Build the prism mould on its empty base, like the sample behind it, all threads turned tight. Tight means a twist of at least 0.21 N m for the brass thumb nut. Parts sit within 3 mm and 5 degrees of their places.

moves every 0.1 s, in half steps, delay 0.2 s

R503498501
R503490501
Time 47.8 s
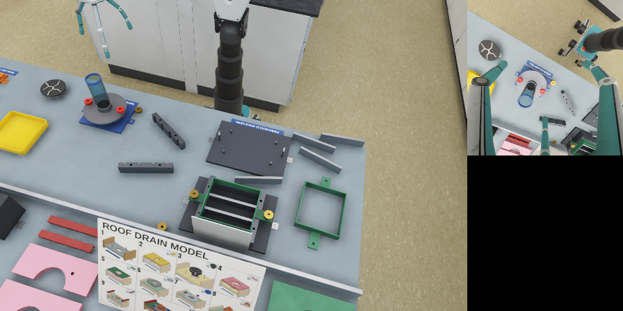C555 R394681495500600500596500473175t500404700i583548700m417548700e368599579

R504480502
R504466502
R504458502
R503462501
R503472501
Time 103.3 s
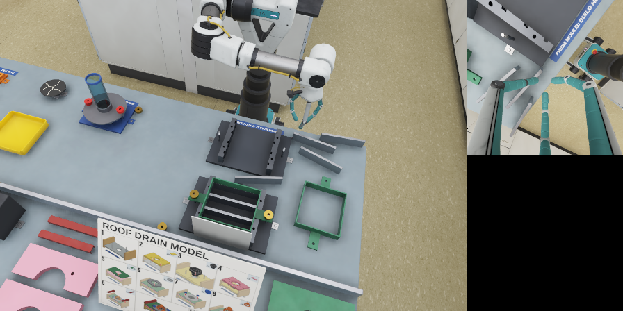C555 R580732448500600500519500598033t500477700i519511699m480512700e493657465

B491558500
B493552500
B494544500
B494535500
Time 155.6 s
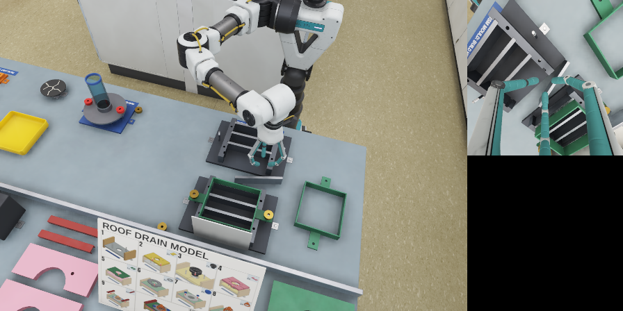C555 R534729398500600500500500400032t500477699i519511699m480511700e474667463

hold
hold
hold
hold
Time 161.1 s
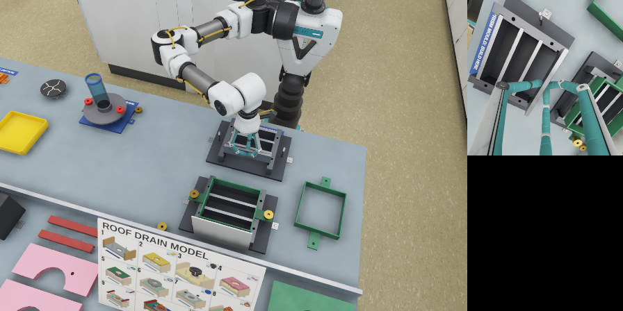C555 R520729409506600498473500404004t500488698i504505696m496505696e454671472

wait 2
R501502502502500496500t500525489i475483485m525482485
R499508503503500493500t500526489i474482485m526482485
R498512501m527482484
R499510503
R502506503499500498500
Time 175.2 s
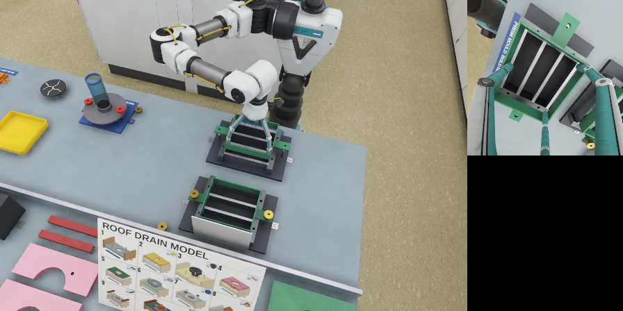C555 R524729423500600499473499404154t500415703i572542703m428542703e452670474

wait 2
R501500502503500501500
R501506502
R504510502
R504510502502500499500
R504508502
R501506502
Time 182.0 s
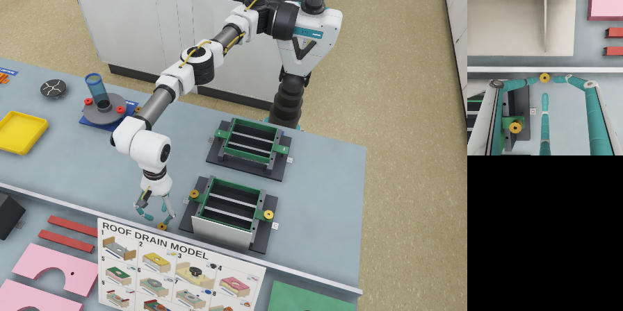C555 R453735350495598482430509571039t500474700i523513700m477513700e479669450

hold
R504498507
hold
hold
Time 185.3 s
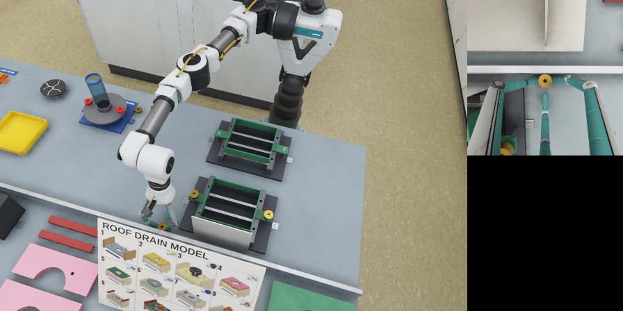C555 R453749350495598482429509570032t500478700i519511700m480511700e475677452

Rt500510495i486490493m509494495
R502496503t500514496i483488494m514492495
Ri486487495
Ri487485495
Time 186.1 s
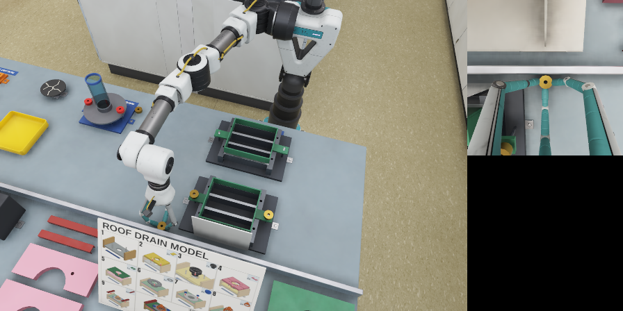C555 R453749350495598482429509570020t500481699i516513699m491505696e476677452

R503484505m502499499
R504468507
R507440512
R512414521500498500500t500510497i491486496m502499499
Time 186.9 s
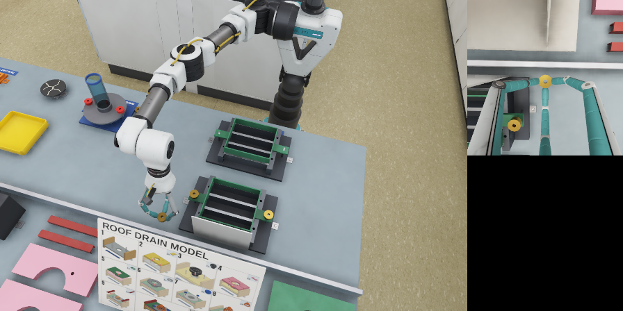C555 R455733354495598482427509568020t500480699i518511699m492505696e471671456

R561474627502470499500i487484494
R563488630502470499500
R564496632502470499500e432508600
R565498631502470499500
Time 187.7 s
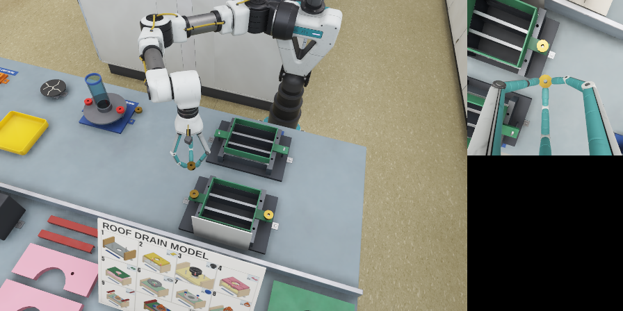C555 R475725397501598480408509539020t500480699i518511699m493505695e442669490

R564500629500468500500
R563500628499470498500e477506582
R556504616501474497500e482506574
R548510599502476499500m501498499e486504565
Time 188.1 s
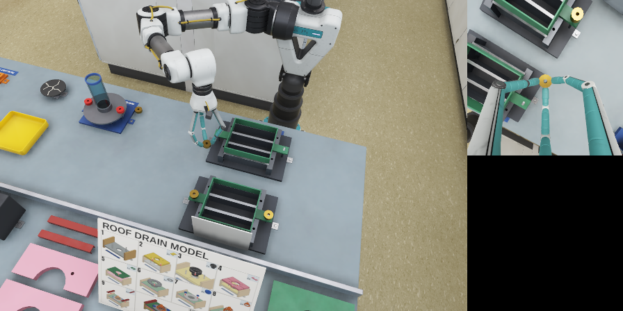C555 R486725420504598480403509521020t500480699i519510699m494505695e436671505

R538516575502482499500
R528520553502486499500
R518518529
R510514513
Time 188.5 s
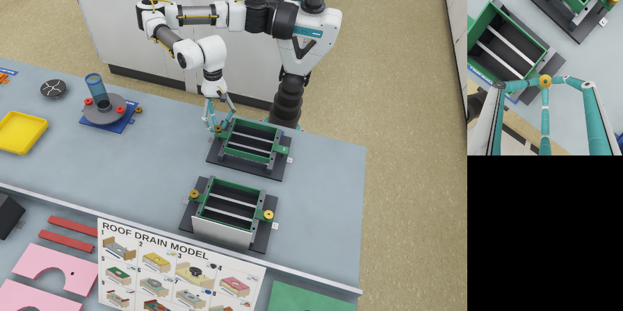C555 R494727437507598481401509508020t500480699i519510699m493504695e433672517

R505508504
hold
hold
hold
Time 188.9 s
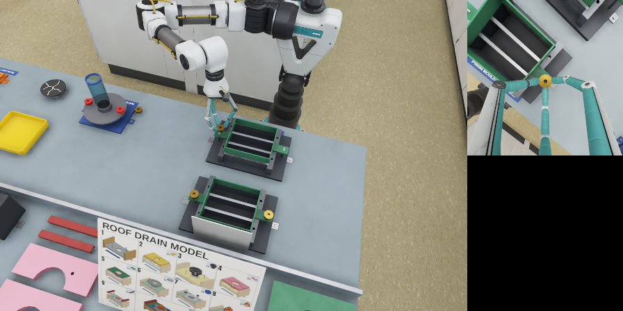C555 R495730439508598482401510506020t500480699i519510699m493504695e433673519

hold
Ri485484493m500498499
R503496501
R501496497t501512497
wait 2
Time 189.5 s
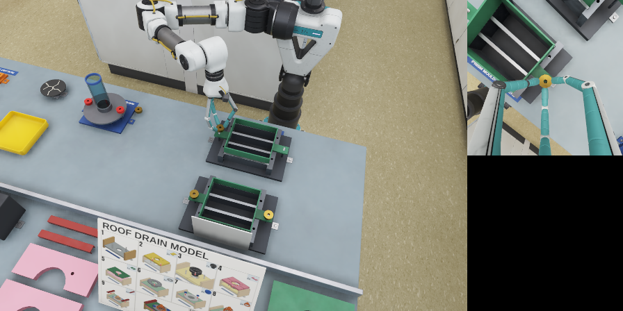C555 R495730439508598482401510506020t500480699i519510699m492504695e433673519

R503498501t501512496m501500500
hold
hold
hold
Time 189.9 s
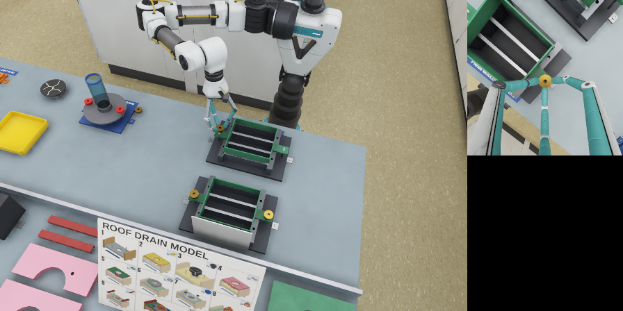C555 R495730439508598482401510506020t500480699i518510699m492504695e433673519

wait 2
R502500503496500498500
R500506504495500496500
R499510505
R500512504497502499500
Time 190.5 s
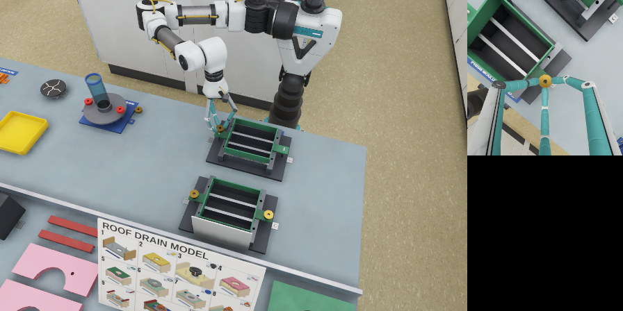C555 R495730439509598481401510506020t500480699i518510699m492504695e433673519

R504512502500514500500
R507510503500526500500
R507504503500536500500
R505500504500538500500
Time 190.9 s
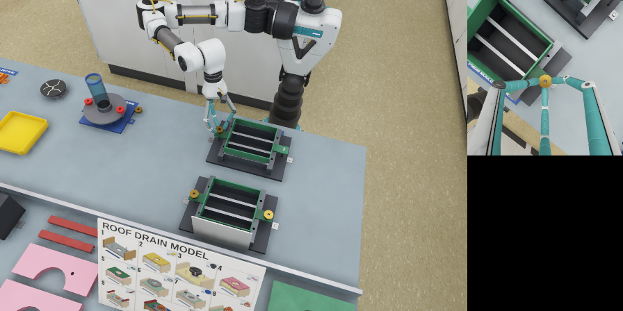C555 R495733439509597479401511510020t500480699i518510699m492504695e432674522

R508498505500540500500
R511498507500540500500t501512497m502500500
R514496503498540501500i484486493m505497499
R516496500500540500500
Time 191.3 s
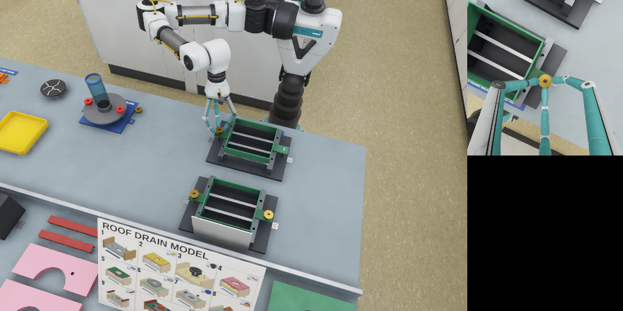C555 R495733440504597478407512536020t500480699i519510699m493504695e433674520

R513496494500540500500t501513497i483485493m501499500
R509496492500540500500
R504496495500538500500
R502498499500538500500t501510497m503498499e500494493
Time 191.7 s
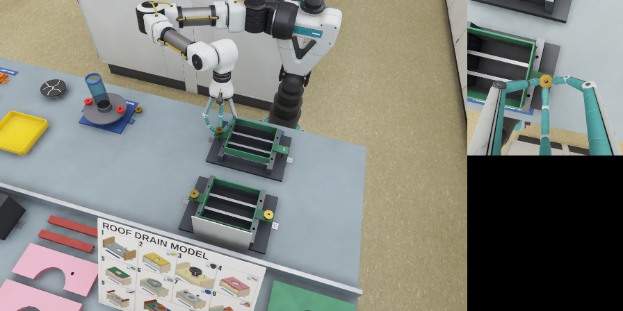C555 R496733439498597477419512557020t500482699i519512699m493505696e433673514

R503500501498540501500
R507500503498540501500
R507500500500540500500
R508500498500538500500
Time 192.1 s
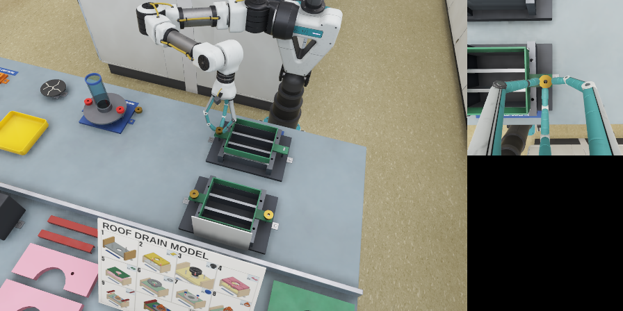C555 R497733439493597478433512573020t500481699i518511699m492504696e434672512

R506500499500526500500
hold
R503500501500504500500t501511496m503500498
hold
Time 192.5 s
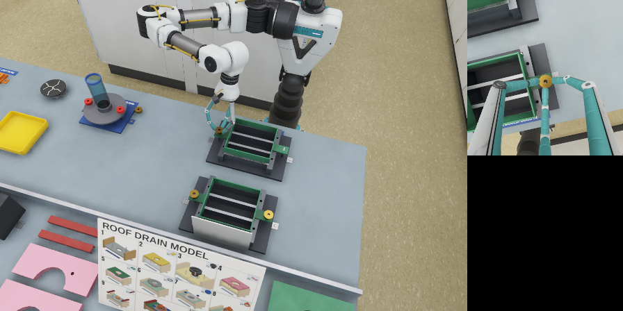C555 R497733439489597480449512585020t500481699i519511699m493504696e435672507

hold
Rt501508498i488489495
Rt500503500i496496499m501500500
Rt500499500i501500500m499500500
Rt500499500i501500500m499501500
Rt500498500i501501500m498501501
Rt500498500i502501500m498501501
R503498501t500497500i503501500m497502501
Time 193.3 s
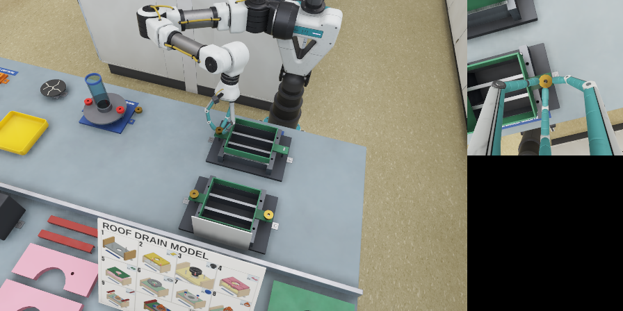C555 R497734439489597480449512585023t500479699i520512700m492505695e435672507

Rt500497500i502501500
Ri500500499m493504501
Ri499500500m492504502
R502498499m491504503
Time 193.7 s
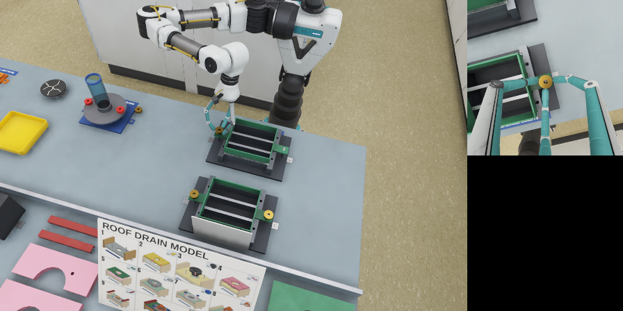C555 R497734439489597480449512585030t500476699i523513700m489507696e435672507

R497496490507498496500m494503502
R490496483515496493500
R490496483520496490500m498501501
R495498489522498489500
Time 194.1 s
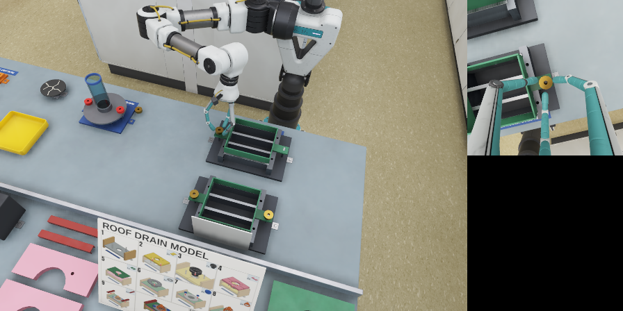C555 R497734438490598482449511585036t500475699i522513700m480512699e435672506

R500498496521500488500
R501496497522492489500
R501496497515454493500e501502495
R502494499508410498500
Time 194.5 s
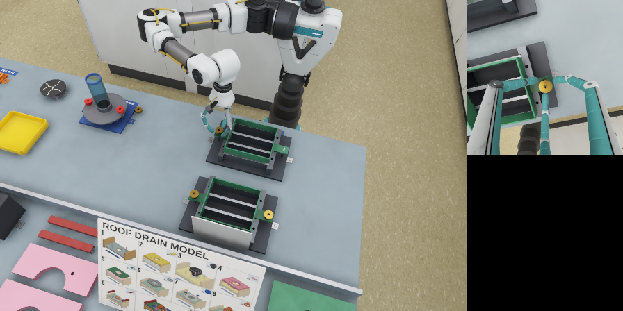C555 R496734437497600495448503585038t500475699i522513700m478512700e436673503

R503492501502378499500
R504492502500366500500e497500507
R503494501498362501500
R503496501498360501500
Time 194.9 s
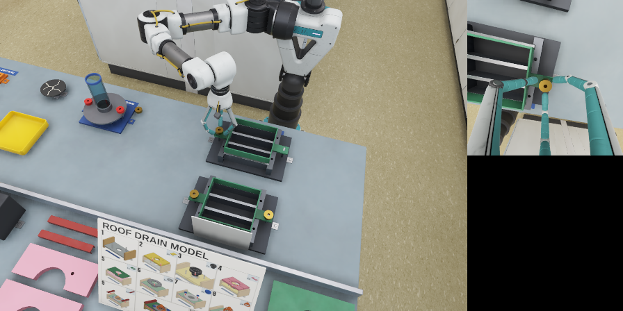C555 R496733437500600500412500547038t500475699i522513700m478512700e437673502

R501496502500360500500
R501498502501360502500
R503498501501360502500e498502504
R503498501498360501500t500501501i498499500m502499500
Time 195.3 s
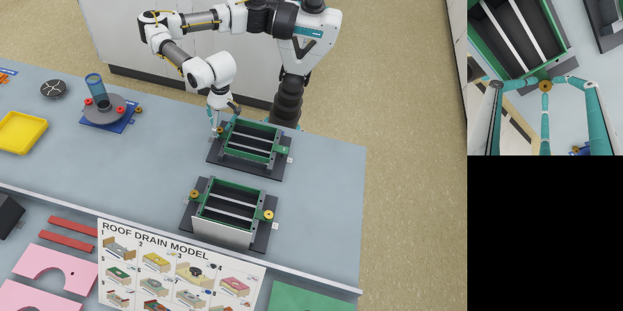C555 R496733437500600500407500464038t500475699i522513700m478512700e437673502

R504498502500360500500t500504499i494496498m506497498
R501500502500362500500t500501500i498499500m502499500
R503502501501360502500t500505500i496498500m504498500e498504504
R503504501500376500500t500503501i498499501
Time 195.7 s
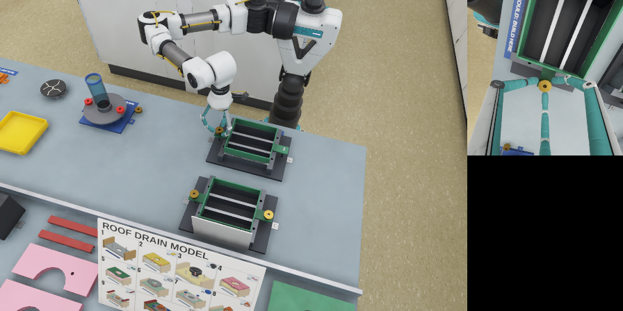C555 R496733437500600500476500403030t500478699i518510699m482510699e437674502

R504502502500454500500t500504500i496498500m504498500
R504500502500544500500t500503499i496498499m505497499
R503498501500606500500t500509496i488493495m513492495
R503498501500630500500t500513495i484491493m517488493e499496505
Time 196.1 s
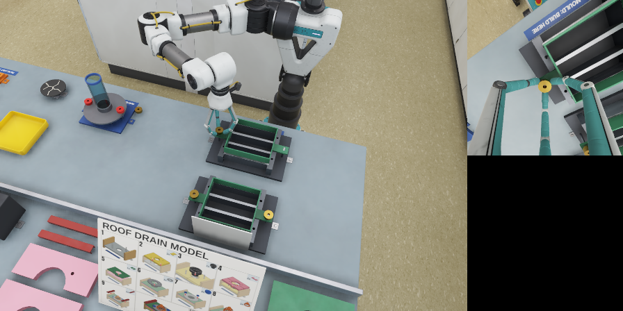C555 R496734437500600500520500402026t500480700i516510699m483510700e437675502

R504498502500636500500
R504498502500636500500i486492495m515489494
R504498502500636500500t500511497
R504496502500636500500t500513496i484490494m517487493e499494505
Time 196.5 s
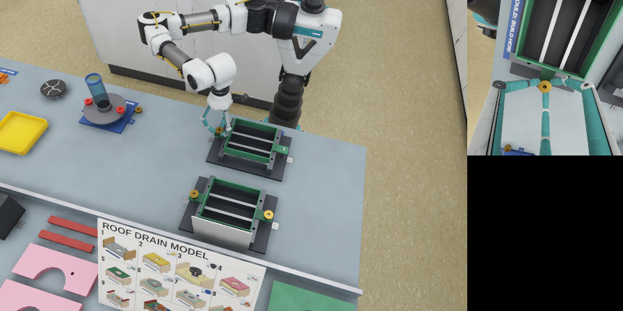C555 R496734437500600500446500416023t500482698i515509698m485510699e437674502

R504496502500636500500t500515496i481488493m519485492
R504496502500636500500t500516495i479487491m521483490
R504498502500636500500
R504498502500636500500
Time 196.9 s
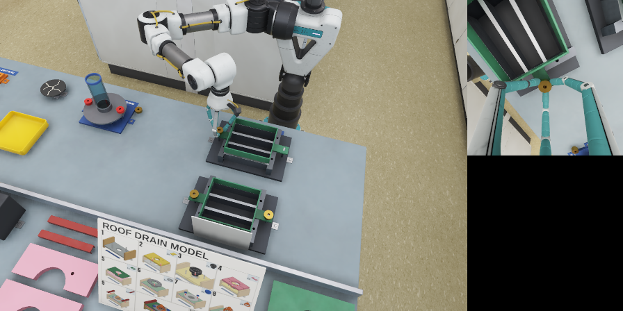C555 R496734437500600500401500483023t500482698i515509699m485510699e437673502

R504498502498636501500e496496509
R505496501498636501500
R505496501500636500500
R504498500499636498500t500514495i481489492m517484492
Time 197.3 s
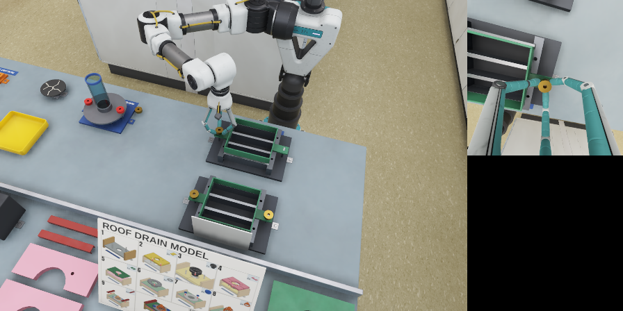C555 R495734437500600500421500562023t500482698i515509698m485510699e437673502

R504498500500636500500t500516495i478488491m520483491
R504496500500636500500e497498507
R504496500500636500500
R503496501498636501500
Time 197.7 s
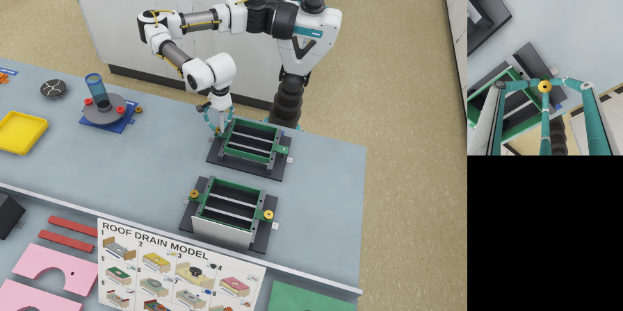C555 R496734437500600500493500600023t500482698i515509698m485510699e437673502

R503498501498636501500e498494508
R503498501500636500500
R503498501500636500500t500511497i486492495m512486494
R503498501500636500500
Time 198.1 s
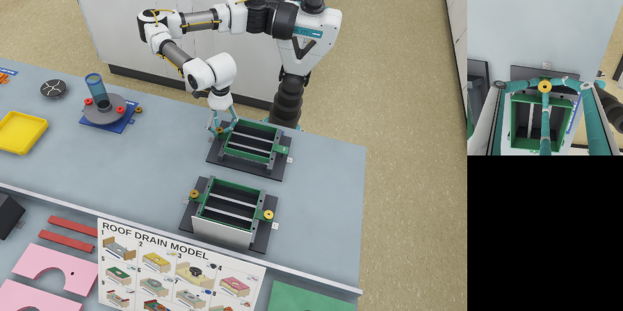C555 R496734437500600500569500573022t500482698i514509698m485510699e437672502

R503498501500636500500
R503498501500630500500t500512496i486491494m514487493e496494509
R503498501500592500500i487492495m513488494
hold
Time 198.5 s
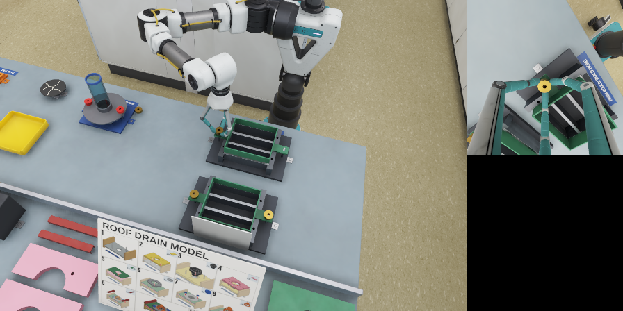C555 R496734437500600500600500498023t500481699i514509698m484509699e437672502

hold
hold
hold
R501496502t500509498i491493497m510490496
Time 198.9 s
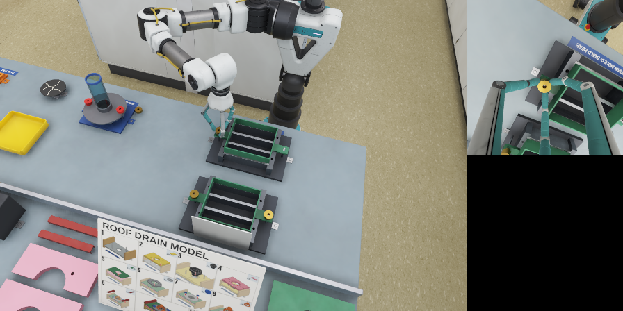C555 R496734437500600500595500469023t500481698i514509698m484509699e437671502

R501494502500490500500t500503499i497498499m504497499
R501492502500452500500t500499500i501500500m499500500
R503490501500410500500t500499500i501500500m499501500
R503490501498378501500t500498500i502500500m499501500
R503492501498366501500t500498500i502500500m498502500
